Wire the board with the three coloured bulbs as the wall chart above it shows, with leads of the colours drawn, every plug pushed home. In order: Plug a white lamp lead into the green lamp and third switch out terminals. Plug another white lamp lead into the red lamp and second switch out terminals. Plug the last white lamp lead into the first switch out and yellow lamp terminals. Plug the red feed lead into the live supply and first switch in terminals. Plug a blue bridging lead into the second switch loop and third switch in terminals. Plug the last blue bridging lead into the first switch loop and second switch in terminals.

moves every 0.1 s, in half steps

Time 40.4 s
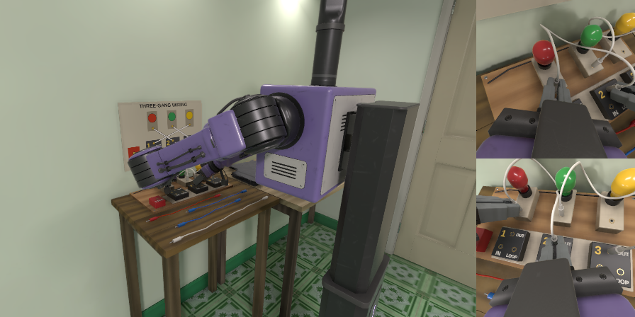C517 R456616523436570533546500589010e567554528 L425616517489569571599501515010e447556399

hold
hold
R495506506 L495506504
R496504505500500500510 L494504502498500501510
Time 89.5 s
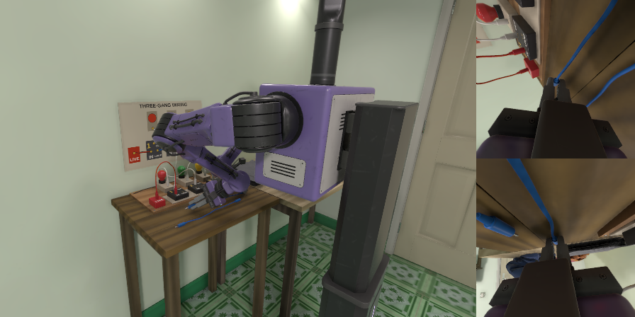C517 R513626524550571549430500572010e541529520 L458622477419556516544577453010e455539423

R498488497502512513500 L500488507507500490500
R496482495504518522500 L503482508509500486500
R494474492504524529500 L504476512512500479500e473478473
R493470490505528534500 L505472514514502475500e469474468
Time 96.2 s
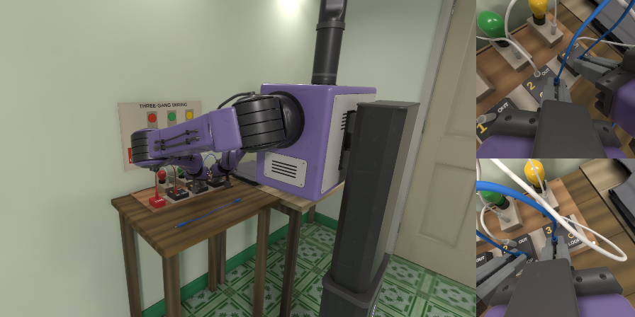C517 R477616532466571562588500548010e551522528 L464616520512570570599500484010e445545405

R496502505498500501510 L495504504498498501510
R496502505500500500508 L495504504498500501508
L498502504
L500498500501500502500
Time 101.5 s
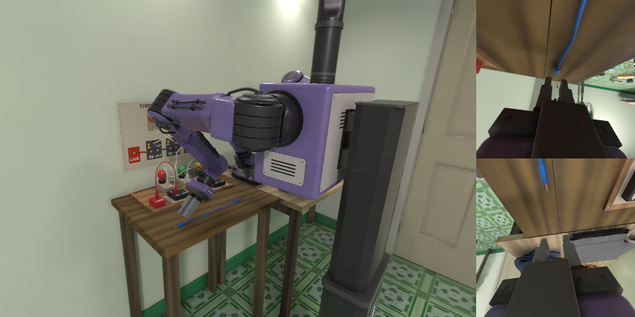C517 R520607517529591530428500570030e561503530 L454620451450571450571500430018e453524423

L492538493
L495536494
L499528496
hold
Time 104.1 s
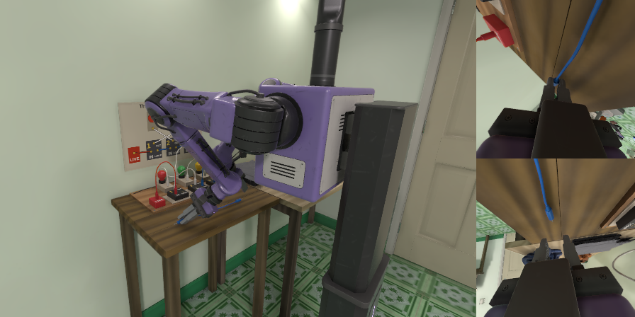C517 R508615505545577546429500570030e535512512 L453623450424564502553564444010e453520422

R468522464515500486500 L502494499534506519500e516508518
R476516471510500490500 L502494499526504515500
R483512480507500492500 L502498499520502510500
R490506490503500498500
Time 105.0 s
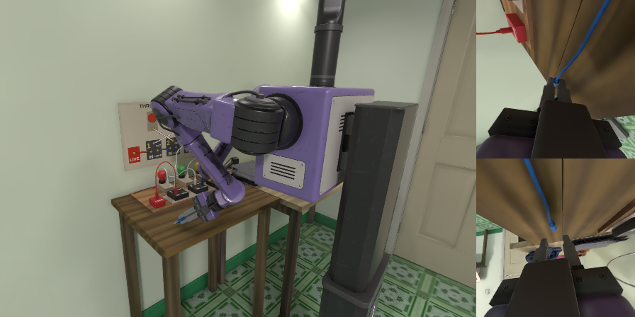C517 R504618500549571551429500570028e527519502 L453622450418556513546577455010e455521425

R507536502500494500500
R505542504498494501500e501532504
R505536504e499528506
R504526502e500524503
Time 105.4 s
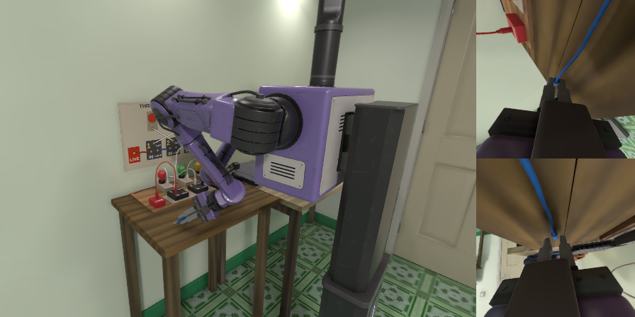C517 R505624500547571552426500568018e527523502 L453622450418556513546576455010e455521425

R501514502e500514500
R500506500
L500498500
R500502500500500500482
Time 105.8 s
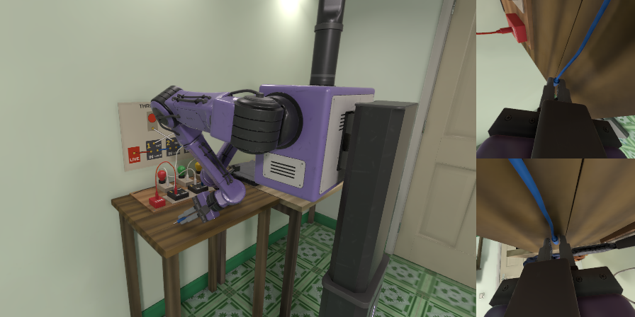C517 R505626500547571552426500568018e527525502 L453622450418556513546576455010e455521425

hold
hold
hold
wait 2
R498498501500502503500 L500496503502500499500
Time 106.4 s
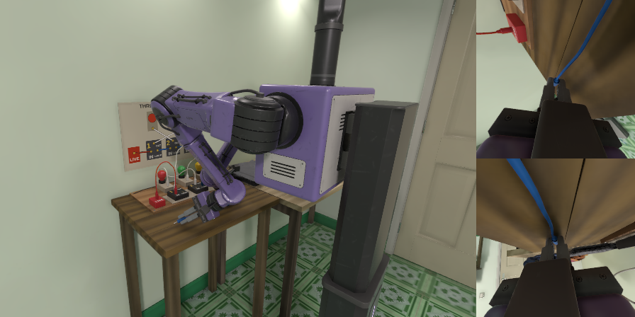C517 R505626500547571552426500568010e527525502 L453622450418556513546576455010e455521425

R496494501499504508500 L501492504505498496500
R493484500498508517500 L500484510510496490500
R490476500495514524500 L501476514515494486500e477474472
R486468501495520531500 L500466520521492482500e473468463
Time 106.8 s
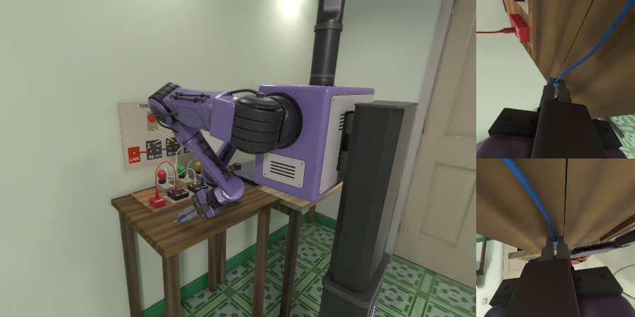C517 R504624500544575549429496570010e528521504 L453620451421559514550576459010e454519423

R483462500493524535500 L499462523523490478500e469464455
R480460500493524538500 L499460528525490477500e470462453
R478458501493524540500 L497462532527490475500
R474460502493524540500 L496466538527490475500
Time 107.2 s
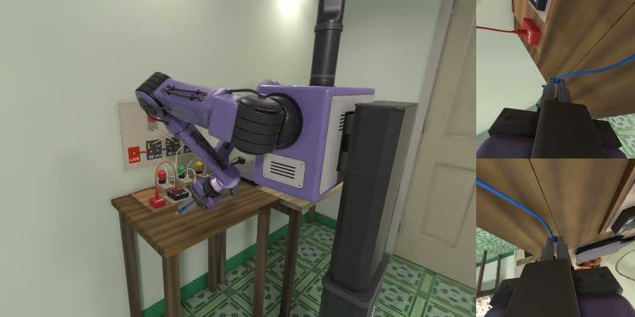C517 R501618500533585541441485579010e533513510 L453614455427566518561574472010e449513416

R471462504491526542500 L497472542527490475500
R465468506491526542500e542468536 L496476545527490475500
R460472510493526540500 L496478548527490475500
R456474511493524540500 L495478551527490475500
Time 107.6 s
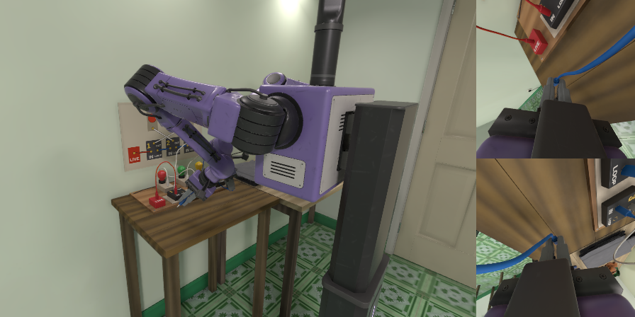C517 R496613501518593533458477588010e540506516 L452610462436573525572568487010e445509409

R454474509493524540500 L495478551527490475500e483500463
R453474510493524540500 L495478551527490475500e483500463
R454474512493526540500 L496478548527488475500e483504468
R454474512493526540500 L495476551527488475500e485504469
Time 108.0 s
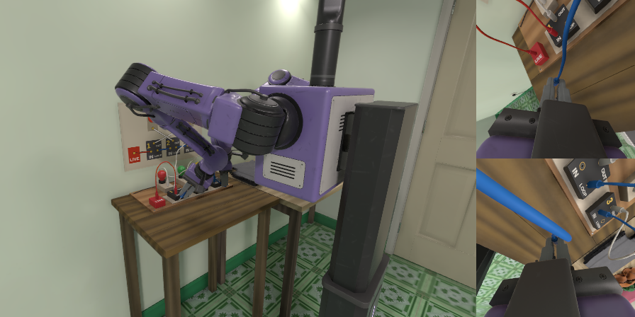C517 R488609503501596528476473593010e545503519 L452606471445577532581558501010e442509403

R454474512494526542500 L495478551527488475500
R454474512492524543500 L495478551527490475500
R452472513492524543500e528496517 L494476549527490475500
R454470512493524540500 L494476549528490477500
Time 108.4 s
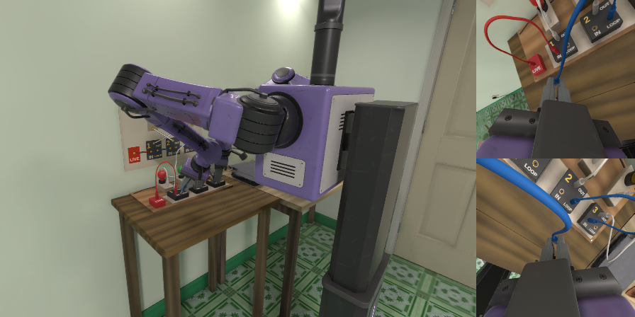C517 R481604505482595525496474596010e549501522 L451603479453579540588545514010e440510399

R452470513493524540500 L495476551527490475500
R452472513493524540500 L495480551527490475500
R452478516493524540500 L494486552527490475500
R452490519494526542500 L489498553527490475500
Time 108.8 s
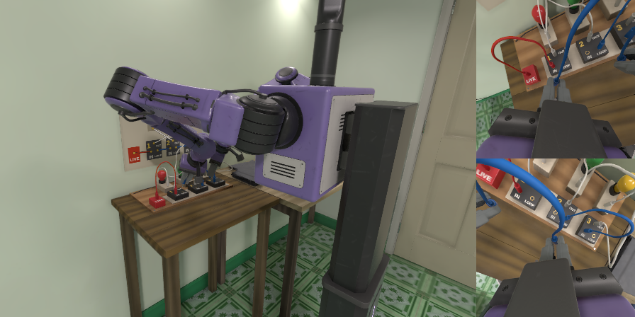C517 R473600507464590525515479597010e553500524 L450599487461578549592530526010e439512396

R449502523494526542500 L486510558527490475500
R447516527492526543500e505552521 L481522559527490475500
R447528529491524542500 L480532557526490478500
R453538527491522539500 L481540549525490479500
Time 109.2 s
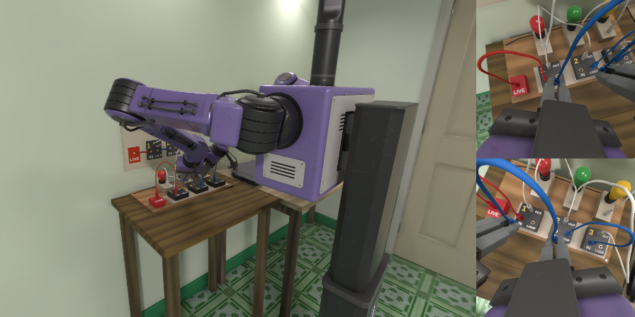C517 R464601511448581528533489594010e553507526 L447602496468575558593513534010e439518397

R461542524493520535500 L486542538521492482500
R472542516496516528500 L492538526515494486500
R483538510498512521500 L496532515511496492500
R492530506 L500524507
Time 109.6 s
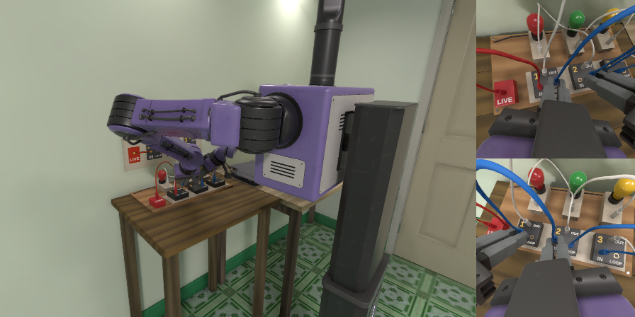C517 R459608514438572531543499590010e553518528 L445608502472571564592501539010e439526398

R497520502 L500516503
hold
hold
hold
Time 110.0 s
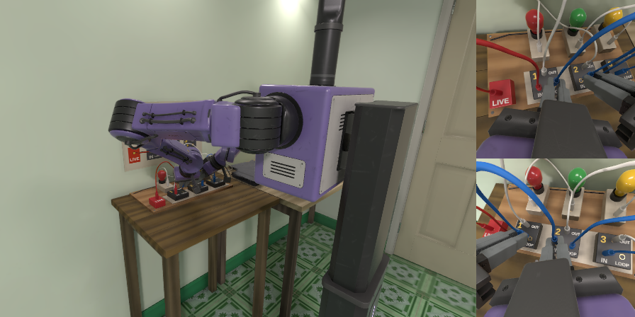C517 R458611514437571532544500590010e552521528 L445610502472571565592500539010e439528398

hold
R502502499 L502502499499500498500
R502506499497502500500 L502504499499500496500
R502510499 L502508499498500494500
R500512500 L499512498
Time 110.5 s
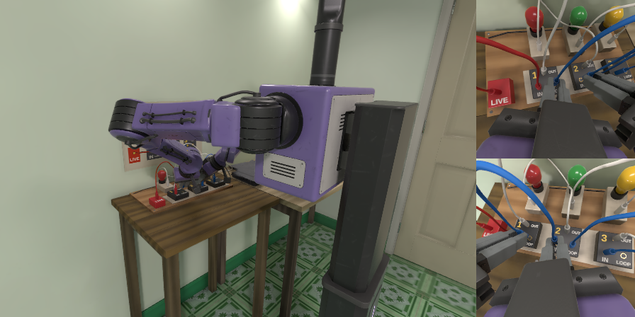C517 R458612514437571531545501589010e552522528 L445611502474572565592498539010e439528398

R500514500498500501500 L499514498
R500514500 L500514500
R501514502 L500514500
R500516500 L500516500
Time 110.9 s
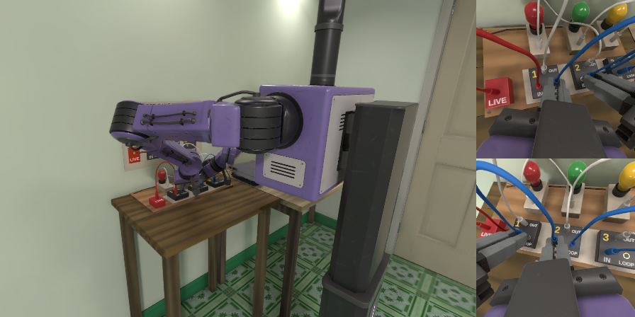C517 R458614515436571531545501589010e552523528 L445613502474572565592498539010e439529398

R500518500 L502518499
R500518500 L502518499
R500518500499500498500 L502516499499500498500
R500520500498500497500 L500518500
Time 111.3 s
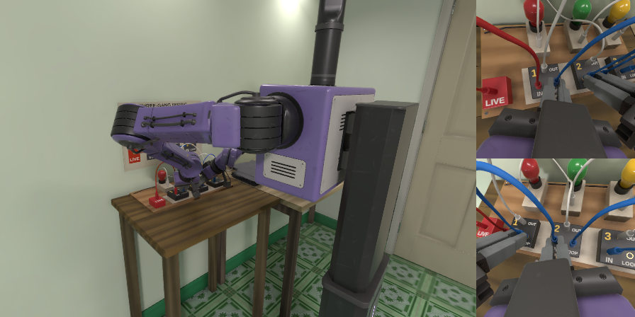C517 R458616515436571531545501589010e552525528 L445615502474571565592498539010e439531398

R499520498 L500520500496500498500
R500522500 L500522500
R499526498496500495500 L500526500495500496500
R498530501495498494500 L500530500
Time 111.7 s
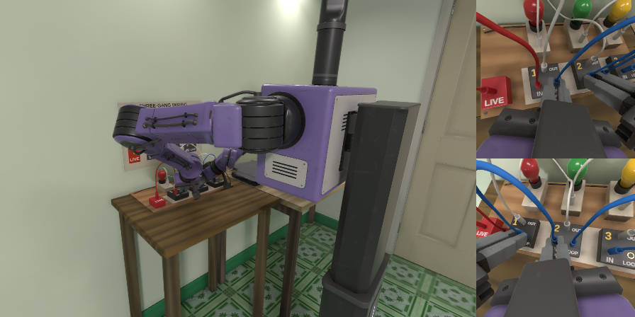C517 R458616514436570532545501589010e551526528 L445616502473571565592499540010e440532399

R497536500 L500536500
R497540500493498490500 L500540500491502494500
R497546500 L500546500
R497550500 L498550501
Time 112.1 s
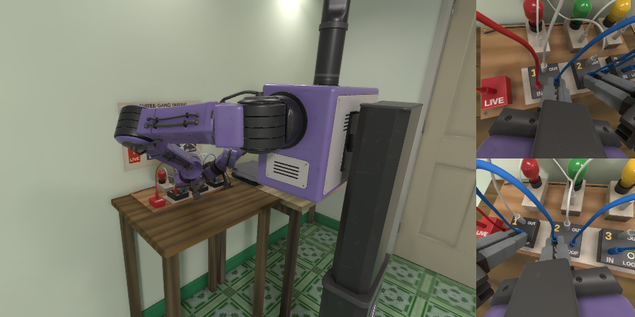C517 R458616514436570532545501589011e551526527 L445616502473571565592499539010e440532399

R490508507499500498500 L490508507499500498500
hold
hold
hold
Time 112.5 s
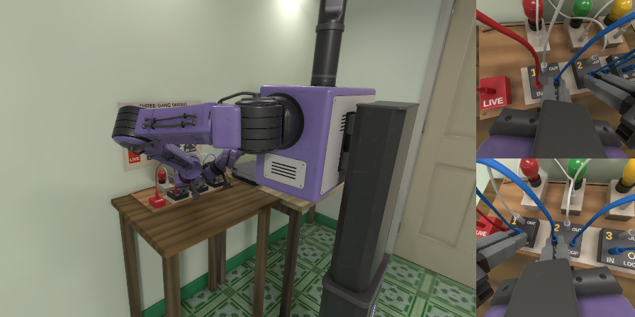C517 R458617515437571531545501589010e551526528 L445616502474571565592499539010e439532399

hold
L492504506
R492504506
R495504506 L494504505
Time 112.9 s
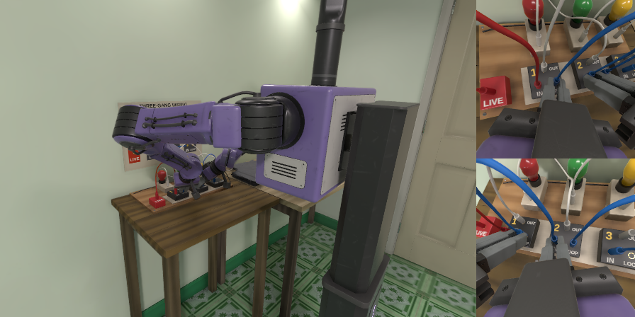C517 R458617515437571531545501589010e551526528 L445616502474571565592499539010e440532399

R496504505501500502510 L495504504501498502510
R496504505501500502508 L495504504501498502508
hold
hold
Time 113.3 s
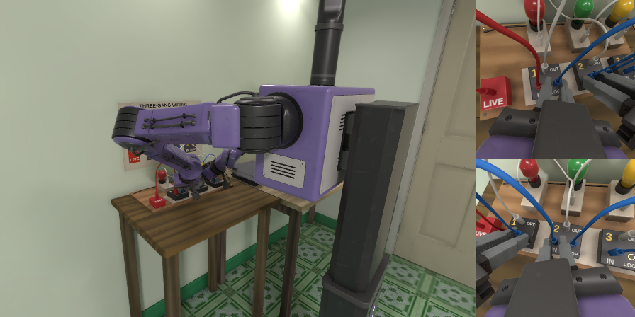C517 R458617515436570532545500589018e551526528 L444617502473571565592499540018e440532399

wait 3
R500500500 L499498498
R506494498 L502494493
R515484494 L505484484
R526470488 L510472473
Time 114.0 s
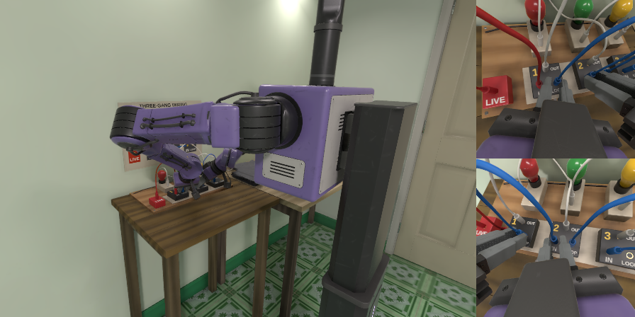C517 R459616515436570532545500589018e552525528 L445615501473571565592499540018e439532398

R538458481 L516460461
R549450476 L520452450
R561446475 L522444439
R568440474500500500540 L519440428499500498540
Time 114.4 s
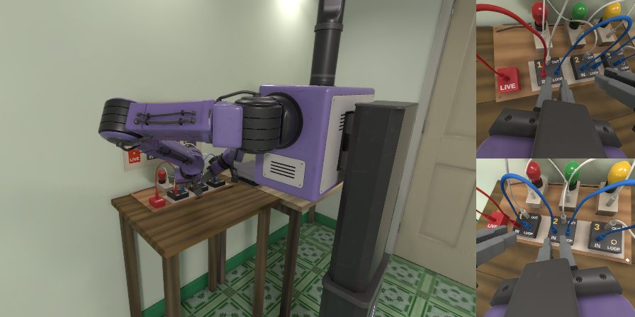C517 R467608511436570532545501589021e558520531 L448607493473571565592499540021e437527391

R576434478500500500540 L514432422500500500540
R582430484500500500540 L509428418500500500540
R578430492500500500536 L502430422500500500536
R570436500 L496436431
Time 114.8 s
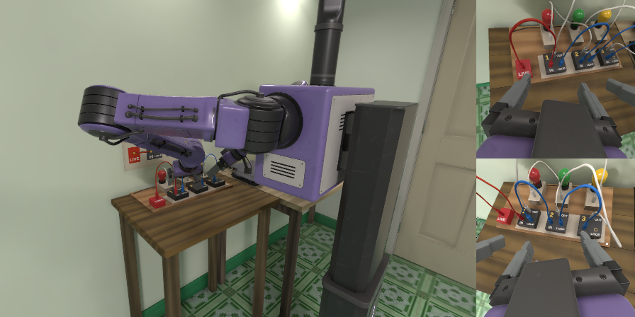C517 R480596508436570531545501589094e569513535 L449596480473571565592499540094e435520377

R552450503 L492450449
R535466504 L492466466
R518482504 L494482482
R507492502
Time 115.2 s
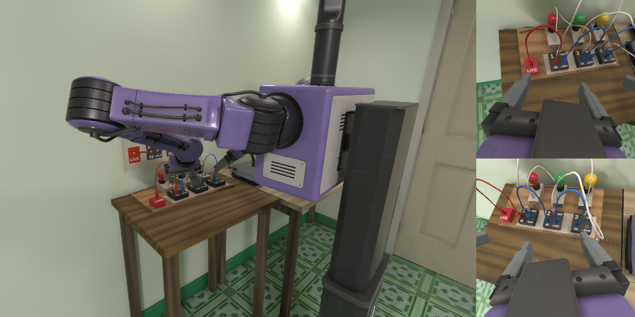C517 R486590509436570531545501589094e577509536 L448590474473571565592499540094e436517367

hold
hold
hold
hold
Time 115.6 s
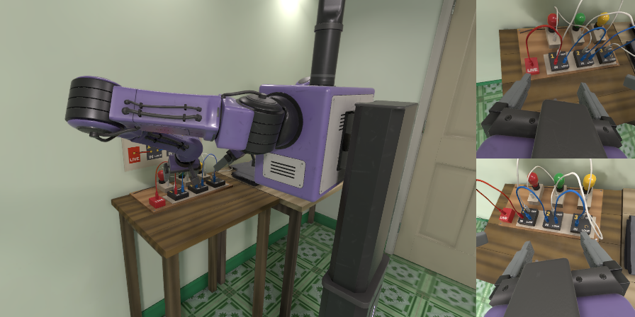C517 R486590509436570532545501589094e578508536 L448590474473571565592499540094e436517367

hold
hold
hold
hold
